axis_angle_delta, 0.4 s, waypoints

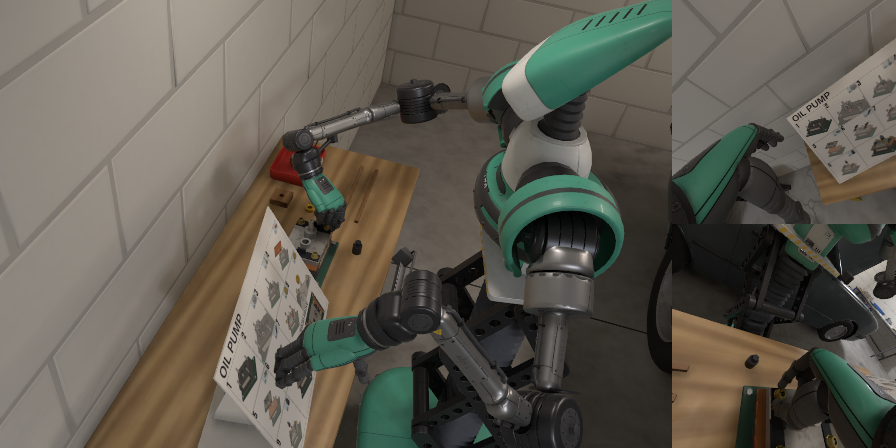R 404 -135 88, 0 1 -100, -80 60 0, 6, tips 14 32 124, 17 61 125, 7 45 63, -10 43 56, -22 42 51. L 373 466 342, 0 0 -100, -100 0 0, 96, tips 15 12 123, 21 -106 124, 4 -106 125, -13 -107 122, -28 -104 102. Base. Camera 390 1023 1132, 0 -74 -67, -99 -9 11

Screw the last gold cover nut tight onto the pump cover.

right position: 0.0 0.0 0.0; rotation: 0.00 0.00 1.00 17.0; gripper: 0.0; thumb: 0.2 0.6 -0.1; index: -0.1 -0.6 -0.2; middle: -0.1 -0.2 1.1; ring: 0.0 -0.3 1.0; little: 0.1 -0.3 0.8
left position: -0.1 0.0 0.0; rotation: -0.92 -0.38 -0.13 0.1
base: 0.0 0.0 0.0
